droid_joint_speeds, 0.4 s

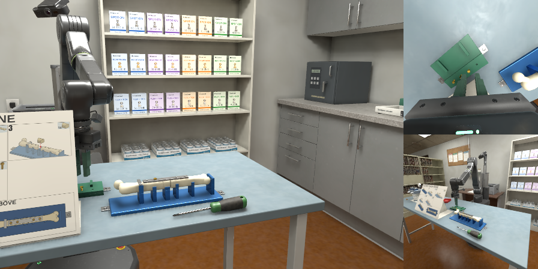R joints -11 37 78 0 65 45, 589 41 925, 0 0 -100, 55 83 0, 19. Torso joints 392. Base. Camera 1522 51 1227, -91 35 -21, 36 93 1

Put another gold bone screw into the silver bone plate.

[0.02, 0.09, 0.10, 0.01, -0.19, -0.42, 0.83, 0.000, 0.000, 0.000, 0.000]
